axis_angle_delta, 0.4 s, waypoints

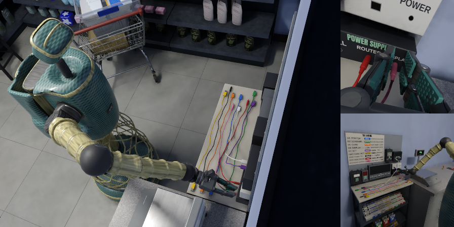R 939 -225 95, 95 -1 -32, -1 -100 0, 20. Base. Camera 1036 -681 1503, -31 46 -83, 92 35 -15

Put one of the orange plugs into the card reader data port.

position: -0.7 0.1 0.3; rotation: 0.01 0.06 -1.00 0.3
base: 0.0 0.0 0.0
